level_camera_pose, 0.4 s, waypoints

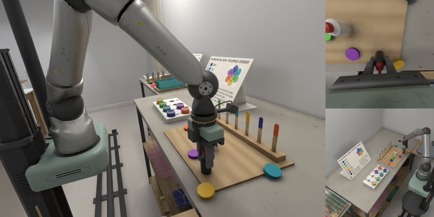R 89 332 452, 0 100 0, 36 0 -93, 30. Base. Camera 383, -4 33 94, 99 11 0
R522583363500600500536500407030 B500500500

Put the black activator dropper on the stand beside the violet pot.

R521571372500600500536500407024
